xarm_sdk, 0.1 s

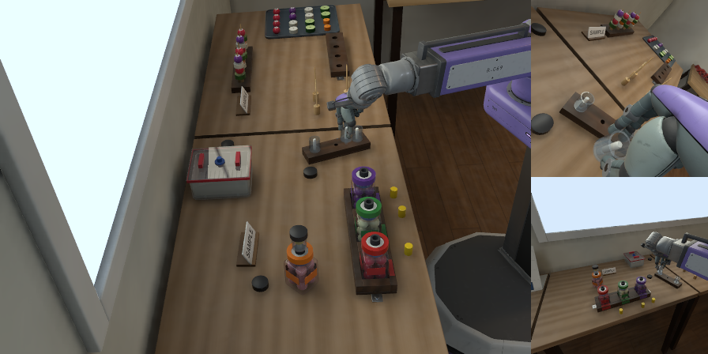R 561 -109 150, 0 -1 -100, -11 -99 1, 25, tips 15 24 122, 24 63 123, 6 64 123, -8 29 64, -17 31 56. Base. Camera 1130 1054 1071, -21 -74 -64, -93 34 -9
arm.set_servo_cartesian([560.6, -109.5, 150.1, 179.4, 0.0, -6.6])
arm.set_gripper_position(227)
arm.move_thumb(14.9, 23.6, 121.5)
arm.move_index(23.7, 62.9, 122.8)
arm.move_middle(6.5, 63.9, 123.0)
arm.move_ring(-7.9, 28.9, 64.4)
arm.move_little(-16.6, 31.0, 56.0)
base.move(0.0, 0.0, 0.0)

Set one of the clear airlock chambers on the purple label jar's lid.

arm.set_servo_cartesian([569.9, -58.3, 172.3, 179.9, 0.4, -3.2])
arm.set_gripper_position(91)
arm.move_thumb(16.1, 40.6, 116.7)
arm.move_index(22.5, 55.2, 120.9)
arm.move_middle(6.1, 56.2, 120.2)
arm.move_ring(-8.1, 28.8, 63.1)
arm.move_little(-16.2, 31.0, 56.9)
